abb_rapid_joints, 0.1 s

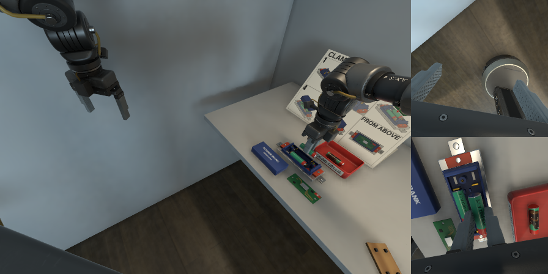R joints 100 10 -126 58 -66 26 -87, 660 -207 72, 0 0 -100, 73 -68 0, 17. L joints -31 138 26 112 -60 31 144, 464 418 246, 0 0 -100, 0 -100 0, 110. Torso joints 737. Camera 129 24 584, 67 20 -72, 28 -96 0
T_ROB_R: MoveAbsJ [100.4,10.2,-125.7,57.7,-65.7,26.4,-86.9], vmax, fine, tool0;
T_ROB_R: g_MoveTo 17.0;
T_ROB_L: MoveAbsJ [-30.9,137.7,25.8,111.5,-59.9,30.8,143.7], vmax, fine, tool0;
T_ROB_L: g_MoveTo 110.0;
Set_torso [736.9];

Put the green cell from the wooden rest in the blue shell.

T_ROB_R: MoveAbsJ [98.6,8.9,-126.7,54.8,-64.6,27.0,-88.1], vmax, fine, tool0;
T_ROB_R: g_MoveTo 0.0;
T_ROB_L: MoveAbsJ [-30.9,137.8,25.8,111.5,-59.9,30.9,143.7], vmax, fine, tool0;
